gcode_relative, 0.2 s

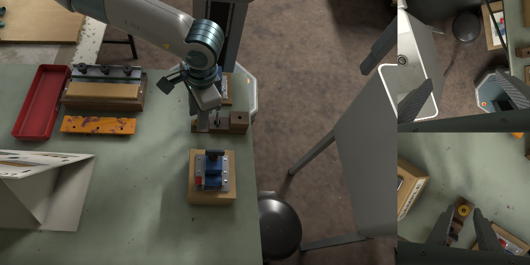R 567 -41 847, 0 0 -100, -88 -48 0, 39. L 572 337 1095, 0 0 -100, 0 -100 0, 128. Base. Camera 938 -27 1451, -48 -1 -88, -9 100 4

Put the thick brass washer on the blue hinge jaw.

T1 G91 G1 X0.2 Y0.0 Z-6.1
